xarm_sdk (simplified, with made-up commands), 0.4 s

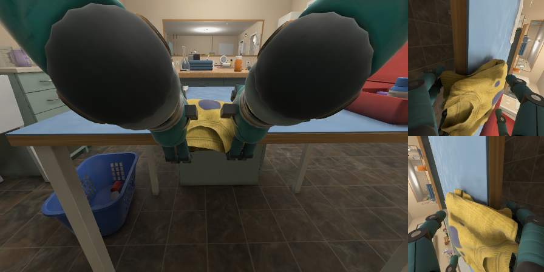R 520 -68 4, 86 4 -51, -51 2 -86, 110, tips 0 -65 145, 12 63 147, -12 63 147. L 507 46 6, 86 -5 -50, 50 2 86, 110, tips 0 64 145, 12 -63 147, -12 -63 147. Base. Head 0 24. Camera 186 0 129, 91 0 -41, 0 -100 0
right.set_servo_cartesian([519.9, -67.7, 4.5, -120.5, 2.0, -88.8])
right.set_gripper_position(742)
right.move_thumb(0.0, -64.7, 145.5)
right.move_index(11.5, 62.6, 146.8)
right.move_middle(-11.5, 62.6, 146.5)
left.set_servo_cartesian([506.9, 45.6, 6.3, 120.2, 2.6, 88.1])
left.set_gripper_position(738)
left.move_thumb(0.0, 63.9, 145.4)
left.move_index(11.5, -62.6, 146.5)
left.move_middle(-11.5, -62.8, 147.0)
base.move(0.0, 0.0, 0.0)
head.move(0.0, 24.0)

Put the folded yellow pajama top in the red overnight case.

right.set_servo_cartesian([523.3, -67.1, 11.8, -120.5, 2.0, -88.8])
right.set_gripper_position(746)
right.move_thumb(0.0, -64.8, 145.1)
right.move_index(11.5, 63.4, 146.5)
right.move_middle(-11.5, 63.4, 146.2)
left.set_servo_cartesian([510.6, 45.4, 13.6, 120.2, 2.6, 88.5])
left.set_gripper_position(739)
left.move_thumb(0.0, 64.4, 145.0)
left.move_index(11.5, -63.0, 147.1)
left.move_middle(-11.5, -63.1, 146.9)
base.move(-0.2, 0.0, 0.0)
head.move(-0.1, 23.9)
